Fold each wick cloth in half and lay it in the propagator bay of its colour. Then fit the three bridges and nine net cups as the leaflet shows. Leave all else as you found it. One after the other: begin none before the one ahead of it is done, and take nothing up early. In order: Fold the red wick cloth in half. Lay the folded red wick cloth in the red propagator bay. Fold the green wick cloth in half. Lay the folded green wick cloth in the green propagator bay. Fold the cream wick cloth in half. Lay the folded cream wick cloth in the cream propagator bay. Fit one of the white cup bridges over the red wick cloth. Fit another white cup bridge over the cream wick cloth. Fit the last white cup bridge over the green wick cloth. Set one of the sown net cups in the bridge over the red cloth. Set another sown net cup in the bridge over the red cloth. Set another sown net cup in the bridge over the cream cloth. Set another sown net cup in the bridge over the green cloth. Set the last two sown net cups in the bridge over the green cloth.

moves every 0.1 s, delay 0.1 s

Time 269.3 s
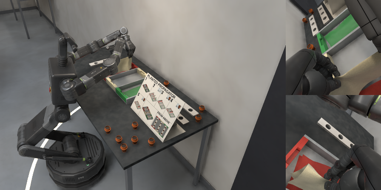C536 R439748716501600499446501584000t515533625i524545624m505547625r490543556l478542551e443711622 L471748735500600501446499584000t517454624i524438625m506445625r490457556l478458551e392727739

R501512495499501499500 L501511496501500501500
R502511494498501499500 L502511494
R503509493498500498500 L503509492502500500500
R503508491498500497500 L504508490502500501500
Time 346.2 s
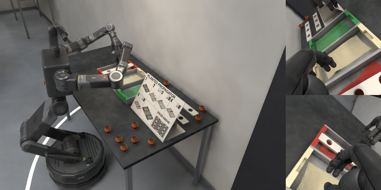C536 R455733669500600500447500585016t515531624i524562625m506562625r490540566l479539560e456711579 L442738734500600500446500584072t515497624i524410626m506410625r490460566l479461560e364725748

R500478498e493484504 L499478499e501479494
R500477498e493483504 L499476499e502477494
R499475499e494481505 L500476499e502477495
R499478499e495483505 L500478498e502479495
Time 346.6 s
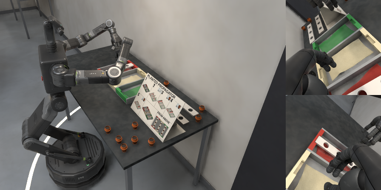C536 R456725669500600500447500585016t515531624i524562625m506562625r490540566l479539560e454704580 L442729734500600500446500584072t515497624i524410626m506410625r490460566l479461560e364716746

R500478499e495483505 L500478498e502480495
R500478499e495483504 L500477498e502479495
R500477499e495483505 L500477499e503479495
R499478498e495483505 L499477499e503479496
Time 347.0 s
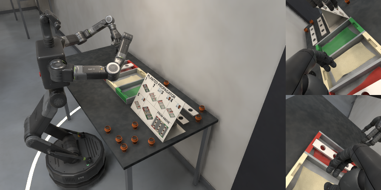C536 R456716669500600500447500585016t515531624i524562625m506562625r490540566l479539560e452697581 L442721734500600500446500584072t515497624i524410626m506410625r490460566l479461560e365708744

R500476499e496483505 L499476499e503479496
R499479499e496485505 L499478498e503480496
R499479499e496485505 L500479498e503481496
R499482498e496487505 L500482498e502482496
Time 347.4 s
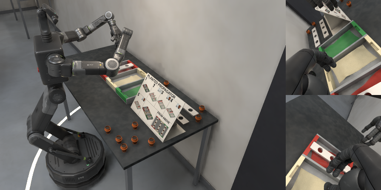C536 R456708669500600500447500585016t515531624i524562625m506562625r490540566l479539560e450691583 L442712734500600500446500584072t515497624i524410626m506410625r490460566l479461560e366700742

R500486498e497491505 L499486499e503487496
R499492498e497499505 L499491499500500501500
hold
hold
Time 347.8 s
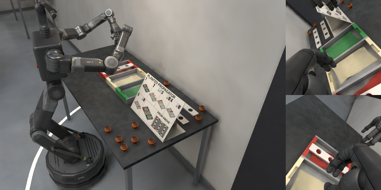C536 R456703669500600500447500585016t515531624i524562625m506562625r490540566l479539560e449687584 L443708735499600500446500584072t515497624i524410626m506410625r490460566l479461560e366695741

hold
hold
hold
hold
B499497500
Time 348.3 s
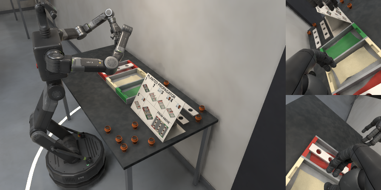C536 R456703669500600500447500585016t515531624i524562625m506562625r490540566l479539560e449688585 L442708734499600500446500584072t515497624i524410626m506410625r490460566l479461560e367695741

B498492501
R500498497 B496486502
B494480503
B493474504
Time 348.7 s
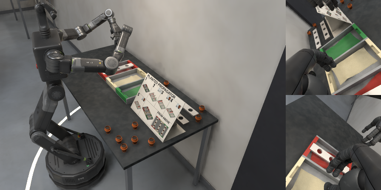C536 R456703667500600500447500585016t515531624i524562625m506562625r490540566l479539560e449688582 L442708732499600499445500584072t515497624i524410626m506410625r490460566l479461560e367695738

L499498496 B492468505
B490463506
B488459506
B487454507
